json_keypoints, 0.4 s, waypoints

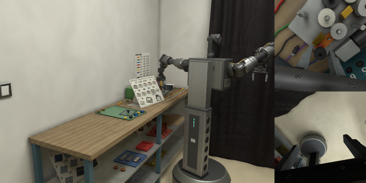R 568 -274 256, 0 0 -100, 0 -100 0, 110. L 316 803 82, 0 0 -100, -80 60 0, 39. Base. Camera -1896 -1036 612, 68 70 -20, 72 -70 0
{"right": {"points": [568.2, -273.7, 376.1, 568.1, -208.7, 256.1, 568.1, -338.7, 256.1]}, "left": {"points": [315.4, 802.8, 201.9, 292.4, 820.3, 81.8, 339.3, 784.8, 82.0]}, "base": [0.0, 0.0, 0.000]}

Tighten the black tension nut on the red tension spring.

{"right": {"points": [568.1, -273.7, 376.2, 568.0, -208.8, 256.2, 568.0, -338.8, 256.2]}, "left": {"points": [315.5, 802.7, 202.0, 306.5, 805.4, 82.0, 325.6, 799.6, 82.1]}, "base": [0.2, 0.0, 0.000]}
